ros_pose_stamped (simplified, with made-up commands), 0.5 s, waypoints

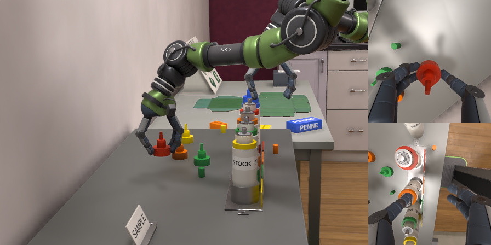R 321 -79 203, -3 0 -100, -99 -17 3, 70, tips 0 -44 145, 12 43 147, -12 43 147. L 603 41 84, -1 -1 -100, 86 51 -1, 38, tips 0 27 145, 12 -27 147, -12 -28 147. Base. Camera 333 1395 483, 15 -96 -23, -99 -14 -3
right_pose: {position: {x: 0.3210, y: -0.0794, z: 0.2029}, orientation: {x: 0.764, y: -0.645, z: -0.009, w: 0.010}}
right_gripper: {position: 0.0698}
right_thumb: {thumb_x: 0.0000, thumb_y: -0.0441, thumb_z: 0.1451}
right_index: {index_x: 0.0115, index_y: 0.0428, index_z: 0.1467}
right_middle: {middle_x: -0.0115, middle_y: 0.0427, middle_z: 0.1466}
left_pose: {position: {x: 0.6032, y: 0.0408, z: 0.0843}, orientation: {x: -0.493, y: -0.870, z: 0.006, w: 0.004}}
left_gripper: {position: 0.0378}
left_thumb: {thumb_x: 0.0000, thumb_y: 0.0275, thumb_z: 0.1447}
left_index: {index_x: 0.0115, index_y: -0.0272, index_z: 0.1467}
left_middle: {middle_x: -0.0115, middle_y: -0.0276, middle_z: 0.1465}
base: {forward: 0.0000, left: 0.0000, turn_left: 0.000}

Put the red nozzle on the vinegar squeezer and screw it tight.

right_pose: {position: {x: 0.3209, y: -0.0782, z: 0.2028}, orientation: {x: 0.764, y: -0.645, z: -0.009, w: 0.011}}
right_gripper: {position: 0.0704}
right_thumb: {thumb_x: 0.0000, thumb_y: -0.0444, thumb_z: 0.1451}
right_index: {index_x: 0.0115, index_y: 0.0432, index_z: 0.1467}
right_middle: {middle_x: -0.0115, middle_y: 0.0432, middle_z: 0.1466}
left_pose: {position: {x: 0.6029, y: 0.0413, z: 0.0849}, orientation: {x: -0.493, y: -0.870, z: 0.006, w: 0.003}}
left_gripper: {position: 0.0228}
left_thumb: {thumb_x: 0.0000, thumb_y: 0.0153, thumb_z: 0.1414}
left_index: {index_x: 0.0115, index_y: -0.0162, index_z: 0.1445}
left_middle: {middle_x: -0.0115, middle_y: -0.0176, middle_z: 0.1445}
base: {forward: -0.0613, left: 0.0694, turn_left: 0.000}
